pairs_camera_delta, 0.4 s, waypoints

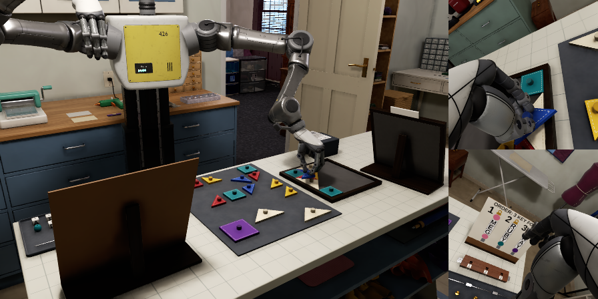R -338 -265 992, -1 93 36, 39 33 -86, 104, tips 9 -10 133, 25 112 135, 7 113 135, -11 113 131. L 304 73 1327, -1 93 36, -84 -20 50, 6, tips 17 -40 134, 26 -63 135, 7 -62 135, -11 -47 60. Base. Camera 1423, 0 -94 -35

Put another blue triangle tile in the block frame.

R: position x=+0 y=+0 z=+0 | L: position x=+55 y=+14 z=-10 rotation rx=+0.1 ry=-13.9 rz=-5.8 grip=-6 thumb thumb_x=+0 thumb_y=-7 thumb_z=-2 index index_x=-1 index_y=+3 index_z=-1 middle middle_x=+0 middle_y=+4 middle_z=-2 ring ring_x=+0 ring_y=+0 ring_z=+0
